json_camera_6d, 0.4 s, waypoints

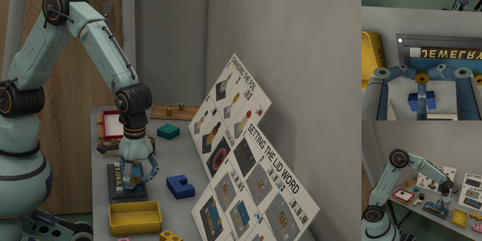R -124 173 1668, -1 91 42, 33 -40 86, 25, tips 0 -20 133, 18 10 133, -17 10 133. Base. Camera 901, 1 -91 -42
{"arm": {"position": [-0.124, 0.173, 1.668], "rotation": [-0.943, -0.148, 0.297, 0.332, -0.396, 0.856], "gripper": 0.025, "thumb": [0.000, -0.020, 0.133], "index": [0.018, 0.010, 0.133], "middle": [-0.017, 0.010, 0.133]}, "base": [0.000, 0.000, 0.000]}

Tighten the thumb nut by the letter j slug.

{"arm": {"position": [-0.124, 0.173, 1.669], "rotation": [-0.375, -0.397, 0.838, 0.927, -0.155, 0.341], "gripper": 0.007, "thumb": [0.000, -0.007, 0.125], "index": [0.001, 0.000, 0.119], "middle": [0.000, 0.000, 0.120]}, "base": [0.000, 0.000, 0.000]}
